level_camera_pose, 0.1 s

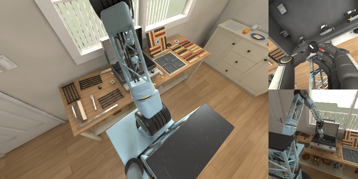R -13 736 674, 6 99 -11, 100 -5 6, 18, tips 0 -22 175, 30 22 178, 0 19 178, -30 12 175. Base. Camera 954, 0 85 53, 100 0 0
R497684419506599489600495506018t500500500i500500500m500500500r500500500 B500500500

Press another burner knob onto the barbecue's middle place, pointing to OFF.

R510685420505599489600494494002t500510496i500488496m500492497
